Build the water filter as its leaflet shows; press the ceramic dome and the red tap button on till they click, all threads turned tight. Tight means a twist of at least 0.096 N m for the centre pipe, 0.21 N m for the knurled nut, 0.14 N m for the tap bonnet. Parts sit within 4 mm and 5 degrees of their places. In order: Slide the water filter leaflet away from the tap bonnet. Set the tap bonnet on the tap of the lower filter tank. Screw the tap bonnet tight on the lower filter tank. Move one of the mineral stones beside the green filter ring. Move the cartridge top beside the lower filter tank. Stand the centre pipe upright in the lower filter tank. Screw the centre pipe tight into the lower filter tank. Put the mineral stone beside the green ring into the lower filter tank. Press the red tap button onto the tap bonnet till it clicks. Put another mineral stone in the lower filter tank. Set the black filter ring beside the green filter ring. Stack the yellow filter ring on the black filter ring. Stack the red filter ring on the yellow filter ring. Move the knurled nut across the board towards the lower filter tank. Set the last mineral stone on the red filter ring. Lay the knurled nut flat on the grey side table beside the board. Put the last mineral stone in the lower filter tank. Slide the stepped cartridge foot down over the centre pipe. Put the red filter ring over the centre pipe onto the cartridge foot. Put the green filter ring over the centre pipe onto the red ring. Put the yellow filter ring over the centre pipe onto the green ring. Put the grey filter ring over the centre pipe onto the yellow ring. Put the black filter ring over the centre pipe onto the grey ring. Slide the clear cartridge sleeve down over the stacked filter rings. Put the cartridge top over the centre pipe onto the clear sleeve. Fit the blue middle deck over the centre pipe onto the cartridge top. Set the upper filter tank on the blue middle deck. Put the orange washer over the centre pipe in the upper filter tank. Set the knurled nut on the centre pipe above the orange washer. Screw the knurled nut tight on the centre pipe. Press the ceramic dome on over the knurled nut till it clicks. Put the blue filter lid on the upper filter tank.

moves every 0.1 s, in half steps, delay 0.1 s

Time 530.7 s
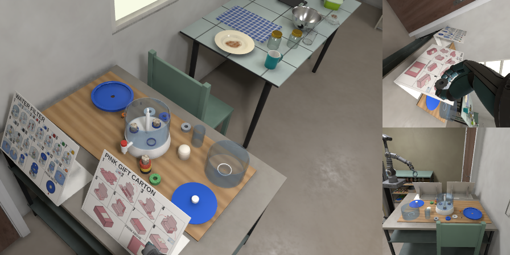C549 R499759340531590531430500572026t513520604i520559605m506558605e564684269

B501478540
B501482534
B500485527
B500489520
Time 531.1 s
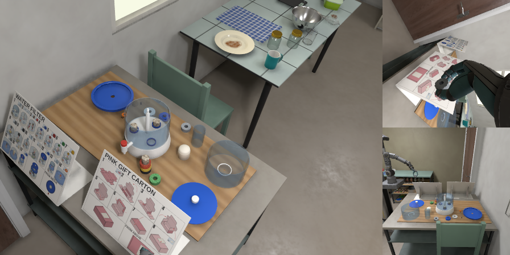C549 R496759337528590534422500563026t513520604i520559605m506558605e569684274

B500493513
hold
Rt500513497i500493498 B500497501
B500493500
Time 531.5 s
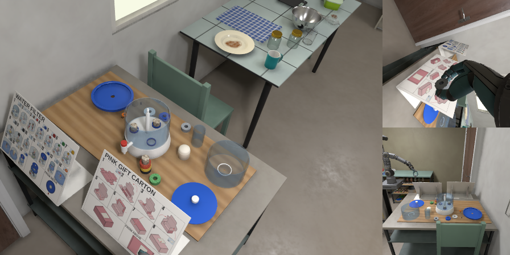C549 R495759336526590535420500559026t513520604i520559605m506558605e571684276

B500486500
B500479500
B500473500
B500467500
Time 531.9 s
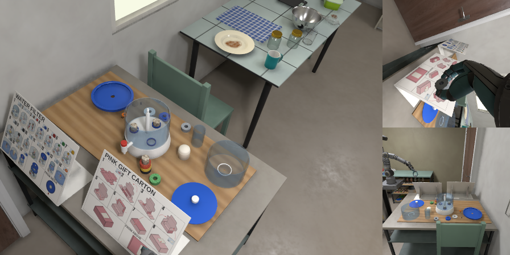C549 R498759339526590535420500559026t512520604i521558605m506558605e574684280

B500462500
B500456500
B500451500
B500447500
